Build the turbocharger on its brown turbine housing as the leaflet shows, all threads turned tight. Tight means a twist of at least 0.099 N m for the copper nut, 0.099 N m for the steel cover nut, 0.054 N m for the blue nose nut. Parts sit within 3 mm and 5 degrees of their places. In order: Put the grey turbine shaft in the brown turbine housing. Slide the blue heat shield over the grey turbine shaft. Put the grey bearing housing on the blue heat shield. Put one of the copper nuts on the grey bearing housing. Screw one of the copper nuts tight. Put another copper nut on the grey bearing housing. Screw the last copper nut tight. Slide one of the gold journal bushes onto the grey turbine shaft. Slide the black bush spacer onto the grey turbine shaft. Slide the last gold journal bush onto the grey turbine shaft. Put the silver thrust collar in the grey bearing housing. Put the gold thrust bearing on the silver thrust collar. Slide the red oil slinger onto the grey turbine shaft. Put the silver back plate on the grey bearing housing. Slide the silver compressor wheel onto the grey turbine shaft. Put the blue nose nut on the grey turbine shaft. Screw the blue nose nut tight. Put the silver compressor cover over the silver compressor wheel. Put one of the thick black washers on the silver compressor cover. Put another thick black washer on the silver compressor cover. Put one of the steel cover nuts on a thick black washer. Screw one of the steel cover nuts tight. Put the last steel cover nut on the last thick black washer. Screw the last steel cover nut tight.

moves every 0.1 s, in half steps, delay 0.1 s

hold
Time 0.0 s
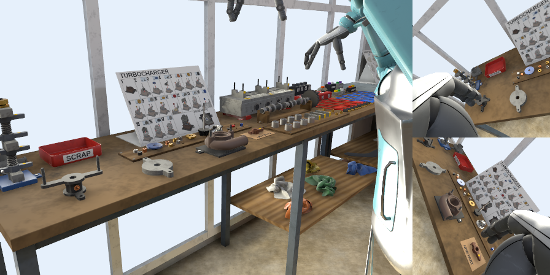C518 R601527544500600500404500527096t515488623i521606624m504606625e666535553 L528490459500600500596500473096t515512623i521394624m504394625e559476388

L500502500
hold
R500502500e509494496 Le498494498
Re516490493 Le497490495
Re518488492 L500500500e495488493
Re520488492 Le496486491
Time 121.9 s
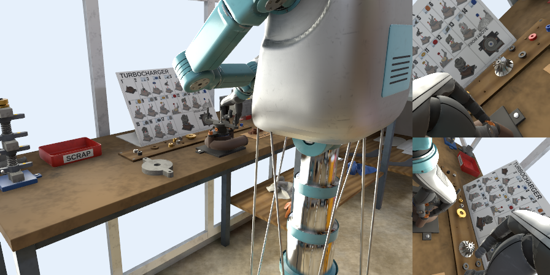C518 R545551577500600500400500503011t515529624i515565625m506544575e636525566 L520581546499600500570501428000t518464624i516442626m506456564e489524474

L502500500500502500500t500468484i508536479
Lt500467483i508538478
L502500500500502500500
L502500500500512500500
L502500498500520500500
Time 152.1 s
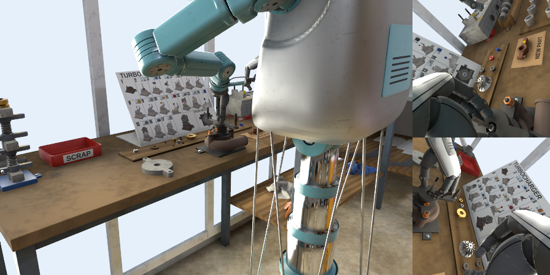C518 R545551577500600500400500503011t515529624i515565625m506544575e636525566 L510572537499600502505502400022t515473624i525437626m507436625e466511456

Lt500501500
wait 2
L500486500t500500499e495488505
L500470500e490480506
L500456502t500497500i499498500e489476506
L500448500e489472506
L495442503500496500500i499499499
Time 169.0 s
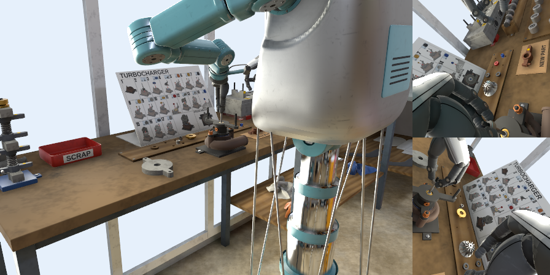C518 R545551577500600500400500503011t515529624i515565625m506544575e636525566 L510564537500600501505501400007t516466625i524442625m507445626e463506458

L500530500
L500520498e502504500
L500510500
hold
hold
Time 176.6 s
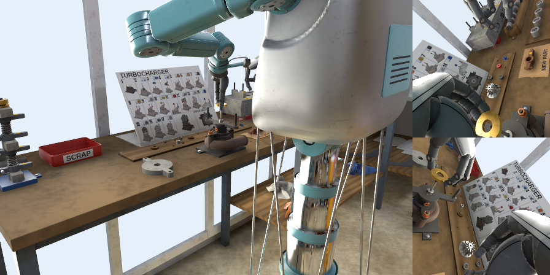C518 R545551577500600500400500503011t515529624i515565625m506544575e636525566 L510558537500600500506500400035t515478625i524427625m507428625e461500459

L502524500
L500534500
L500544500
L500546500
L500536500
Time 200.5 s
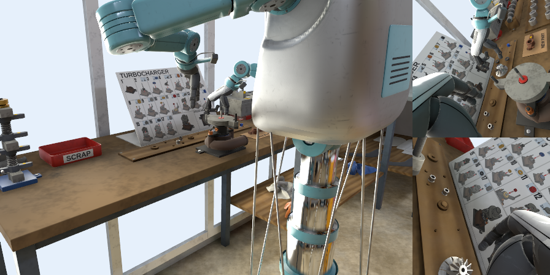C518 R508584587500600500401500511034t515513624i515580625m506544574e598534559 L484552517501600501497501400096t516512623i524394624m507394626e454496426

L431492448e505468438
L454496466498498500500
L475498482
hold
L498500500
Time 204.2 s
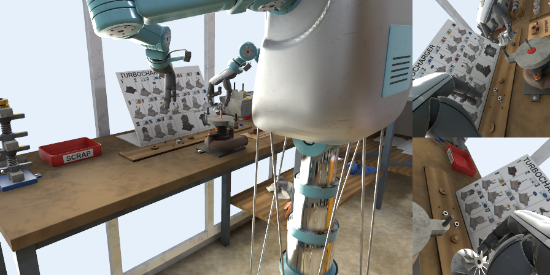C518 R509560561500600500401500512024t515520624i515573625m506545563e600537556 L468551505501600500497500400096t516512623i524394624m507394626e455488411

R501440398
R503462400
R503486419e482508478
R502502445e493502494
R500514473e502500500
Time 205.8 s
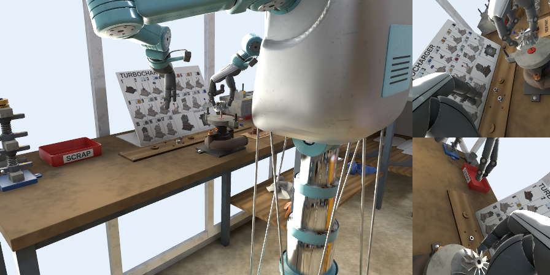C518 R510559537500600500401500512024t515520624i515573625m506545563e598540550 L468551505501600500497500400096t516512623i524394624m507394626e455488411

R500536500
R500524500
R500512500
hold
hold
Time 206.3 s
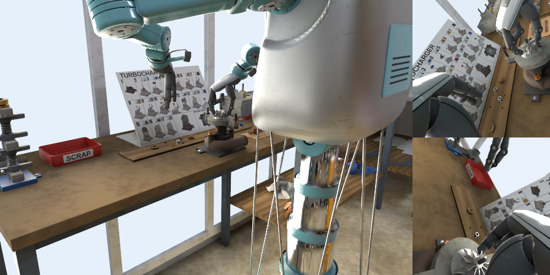C518 R510566537500600500401500512024t515520624i515573625m506545563e601541548 L468551505501600500497500400096t516512623i524394624m507394626e455488411

Rt501514497i502486497
Rt500505499i501495499
Rt500499500i500501500
Rt500499500i500501500
Rt500498500i500502500
Rt500498500i500502500
Rt500496500i500504500
Rt500497500m500500501
Rt500499500i500502500m500499505
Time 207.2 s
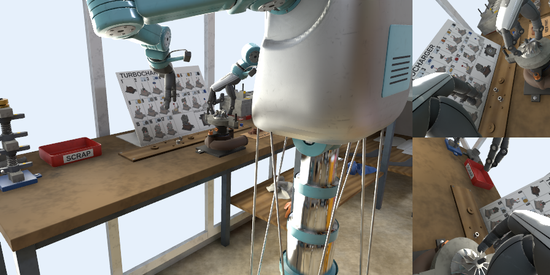C518 R510566537500600500401500512031t515515624i515577625m506545563e601541548 L468551505501600500497500400096t516512623i524394624m507394626e455488411

Rm500500506
R500498500m500500506
R500488500m500500506
R500474500m500499505
R502460502
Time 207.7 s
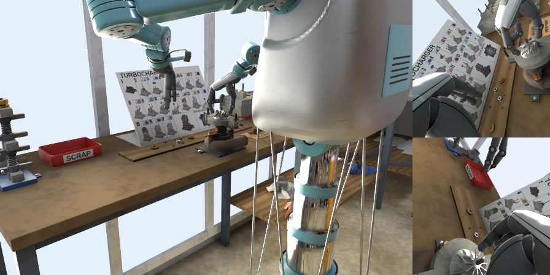C518 R510564537500600500401500512031t515515624i515578625m506544572e601541548 L468551505501600500497500400096t516512623i524394624m507394626e455488411

R504456511t500503500i500497500m500500502
R513478535t500509500i500491500
R523506564t500512500i500488500
R532526589t500512500i500489500
R537536602t500503499i500496499
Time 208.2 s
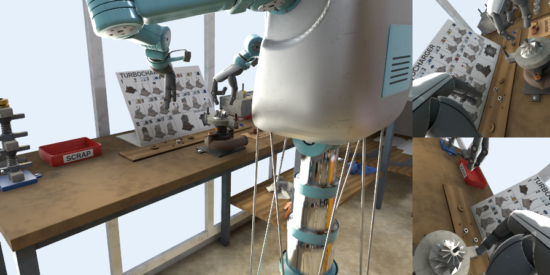C518 R513559547500600500401500512018t515524625i515569626m506544574e602539553 L468551505501600500497500400096t516512623i524394624m507394626e455488411

R540540607t500508498i501490498m500500498
R540540609t500502500i500498500m499500500
R538540608t501504499i501496499m500500499
R538540608t500497501i500502501m500500501
R540538609t500501500i500498500
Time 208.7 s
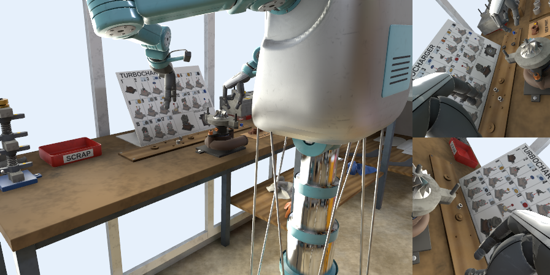C518 R524570576500600500401500512007t516531623i516562624m506544573e617534562 L468551505501600500497500400096t516512623i524394624m507394626e455488411

R540538609t501508498i501492498m500500498
R538540608t500502500i500499500m500500501
R537540604t499498501i499504501m500500501
R531542582
R522544560
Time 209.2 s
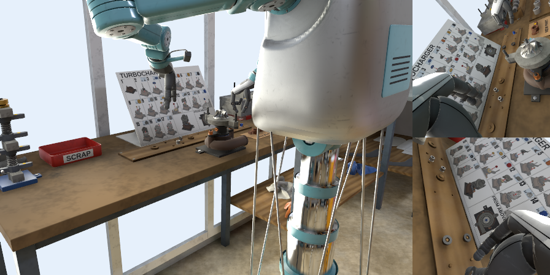C518 R534580604500600499401500512006t515532624i516562625m506544574e620528568 L468551505501600500497500400096t516512623i524394624m507394626e455488411

R510540531t500499500
R502532509
R500518500
hold
hold
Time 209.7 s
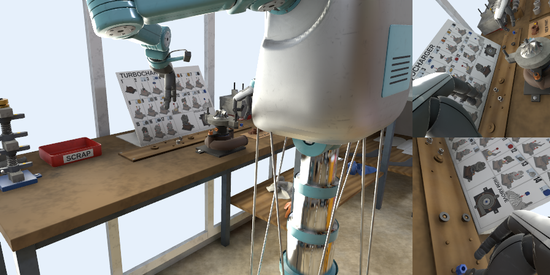C518 R536588610500600500401500512009t515530624i515563625m506544574e617528568 L468551505501600500497500400096t516512623i524394624m507394626e455488411

R500502498500488500500
R500506498500474500500
R500508498500462500500
R500512498500456500500
R500512500500452500500
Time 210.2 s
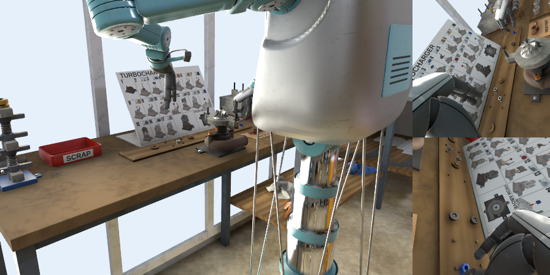C518 R536590610500600500400500491009t515530624i515563625m506544574e614527569 L468551505501600500497500400096t516512623i524394624m507394626e455488411

R500512500500450500500
R500512498502452500500
R500514498502458500500
R500518500500474500500
R500518500t500502500i500497500
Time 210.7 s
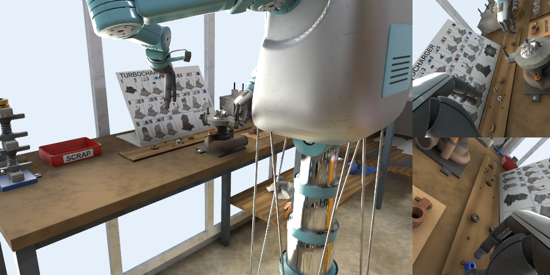C518 R536593610499600500412499452009t515530624i515563625m506544574e599521572 L468551505501600500497500400096t516512623i524394624m507394626e455488411

R500512500t500505500i500495500
Ri501495500
R500502500t500504500i501494500
Rt500504500i501494500
Rt500503499i500496499m500500499
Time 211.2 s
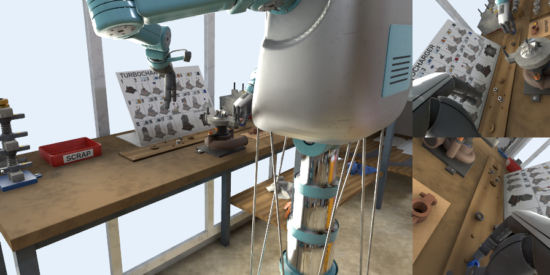C518 R536595609499600500413499450002t515534625i516558626m506544574e593519573 L468551505501600500497500400096t516512623i524394624m507394626e455488411

Rt501507498i501494497m500500497
Rt501508497i501493497
R502498500t501510497i501491497m500500497
R500486500t501509498m500500497
R499472496m500500497
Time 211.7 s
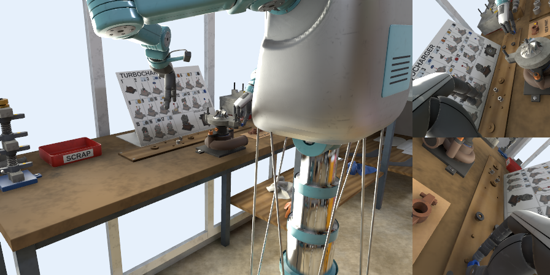C518 R537595609500600500413500450001t515535624i516557626m506544571e594519573 L468551505501600500497500400096t516512623i524394624m507394626e455488411

R491462478500508500500m500500497
R483456453500516500500
R475454427500522500500m500500497
R466450409500528500500
R461446397500532502500
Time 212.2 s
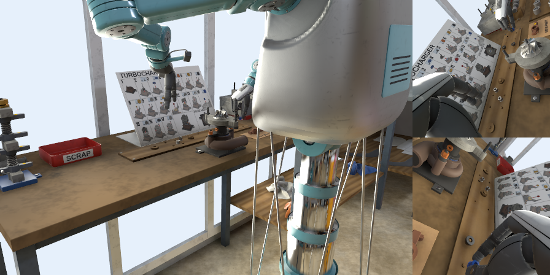C518 R533584598501600501408501462001t515535625i516557626m506544567e609525571 L468551505501600500497500400096t516512623i524394624m507394626e455488411

R458442391500534502500m500500497
R457442384498536502500
R456440382498538502500
R455440384498538502500
R457440386498538502500
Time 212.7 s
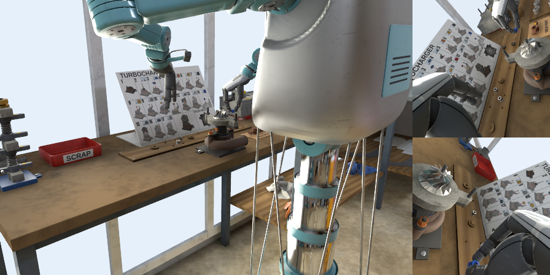C518 R522569568500600501400500494001t515535625i516557626m507544564e616532564 L468551505501600500497500400096t516512623i524394624m507394626e455488411

R458444389498536500500
R460444393500536500500
R464454410500532500500
R474468431500524500500
R485488458500514500500e466502485
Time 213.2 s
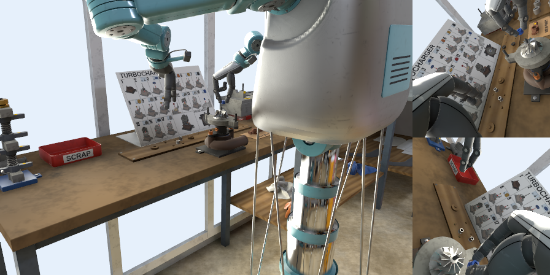C518 R511555541500600500403500525001t515535625i516557626m507544564e600540551 L468551505501600500497500400096t516512623i524394624m507394626e455488411

R494510482e493496505
R498518498e506496510
hold
hold
hold
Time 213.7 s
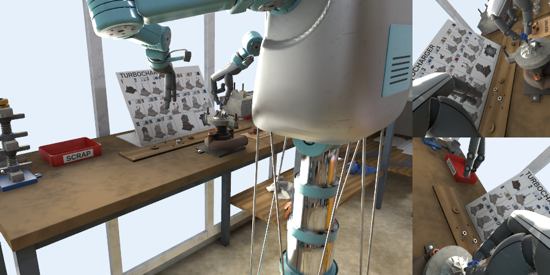C518 R510557537500600500404500529001t515535625i516557626m507544564e596540550 L468551505501600500497500400096t516512623i524394624m507394626e455488411

R500506500
R500512500
R500516500
R500514500
R500510500
hold
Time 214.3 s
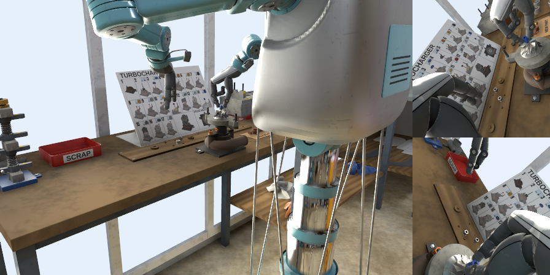C518 R510559537500600500404500529001t515535625i516557626m507544564e597540549 L468551505501600500497500400096t516512623i524394624m507394626e455488411

hold
L506500510500498492500t500496501i500506501m500502499
L512502519500494480500t500490501i500512501m500508499
L520506531501488465500t500487501i500515501m500512500
L528508539502484453500t499488501i500512500m500513500
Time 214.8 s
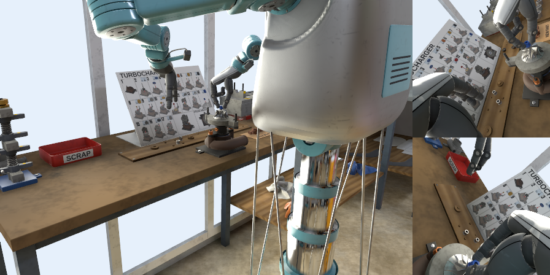C518 R510560537500600500404500529001t515535625i516557626m507544564e597540549 L470551507508600500499500400095t516509624i524401625m507397625e455489413

L532510542503484447500i500505500m500511501
L532510544505484448500i500503500m500505500
L534510542507482448500t500498498m500504500
L534512542507482448500t500503500i500503500m500503500
L534512542509484447500t500495501i500505500m500506500
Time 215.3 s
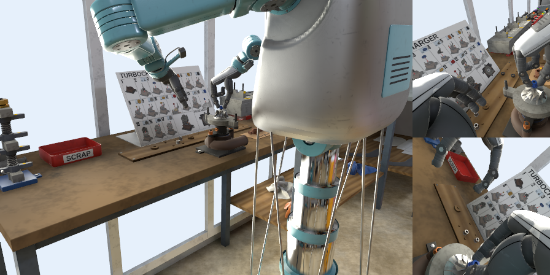C518 R510560537500600500404500529001t515535625i516557626m507544564e597540549 L480553518551586508514500401069t515496625i524412625m507411625e455496420

L536514541513484448500t500501500i499500500m499500500
L541518539512484452500t501493500i500502500m500502500
L545522538511484457500t501488499i500505500m500504499
L550528533508490471500t501482499i500508500m500508499
L552534525505494485500t500503499i500496500m500497500e522540519
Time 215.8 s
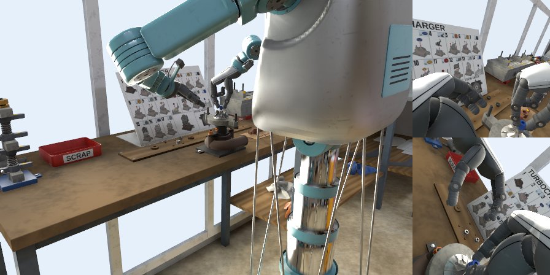C518 R510560537500600500404500529001t515535625i516557626m507544564e597540549 L491556530581553524529500404059t516490625i524416625m506416625e462513426

L553536520
L552536517
L544528514i500498500
L535522510
L525516507
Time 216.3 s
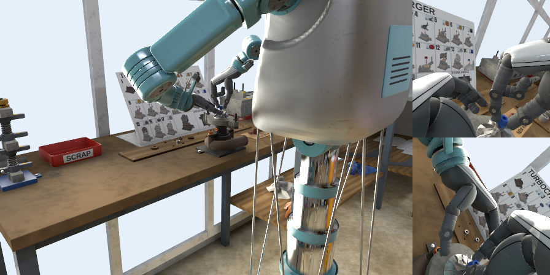C518 R510560537500600500404500529001t515535625i516557626m507544564e597541549 L505564536584547528531500405064t515493624i524413626m507413625e467521431

L519512508t500496500i500502500m500502500
L513506507t500494500i500504500m500505500
Lt500494500i500504500m500505500
L502500502t500495500i500504500m500505500
Lt500496500i500504500m500505500
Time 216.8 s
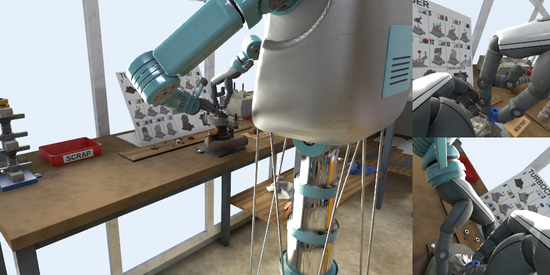C518 R510560537500600500404500529001t515535625i516557626m507544564e597541549 L509567537584547528532500405055t515488624i524416626m506419625e468523433

L500500500t500496500i500505500m500505500
Lt500496500i500505500m501500500
Li500505500m500499500
Lt500501500i500505500
Li500505500
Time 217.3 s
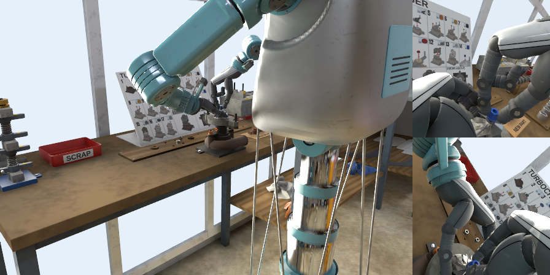C518 R510560537500600500404500529001t515535625i516557626m507544564e597541549 L509567537584547528531500405046t516484624i524423626m507422625e468523433

Li500506500
Li500506500
Lt499500500i500501500
Lt500492499i500503499m500504499
Lt501485498i499506498m500507498
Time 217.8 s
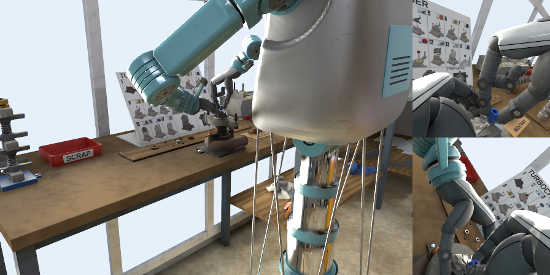C518 R510560537500600500404500529001t515535625i516557626m507544564e597541549 L509567537584547528531500405045t515485624i524429626m506421625e468523433

Lt501481497i499509498m500509498
Li499509498
L500504500t501482497i499510498m500509498
L500508500m500510498
L500512500
L500516500t499482496m499509498
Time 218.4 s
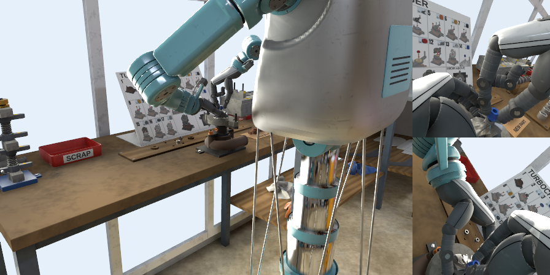C518 R510560537500600500404500529001t515535625i516557626m507544564e597541549 L509567537584547528531500405040t517482624i524430625m507424625e468523433

L500520498
L500522498
R500502502 L500522498
hold
hold
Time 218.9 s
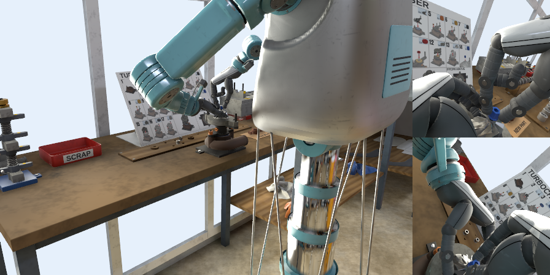C518 R510560537500600500404500529001t515535624i516557626m507544564e597541549 L509568537584546529532502405040t519482624i525430625m508424624e470525433

Rt501504499i501496499
Rt499500500i500499500
Rt500499500i500501500
Rt500498500i500501500
Rt501498500i500502500
Rt500497500i499502500
Rt500496500i499505499m500500502
Rm500499507
Ri500503500
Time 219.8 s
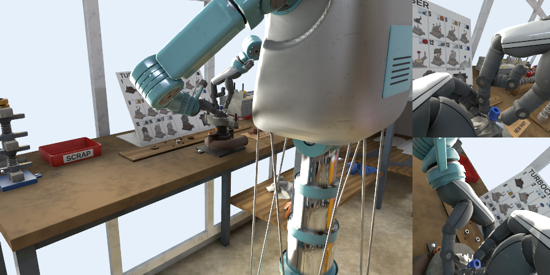C518 R510560537500600500404500529008t515531625i515562626m507544565e597541549 L509568537584546529532502405040t519482624i525430625m508424624e470525433

Rm500500503
R494500507i500499500m500500502
R486500517m500499503
R480502524
R480502526m500500502
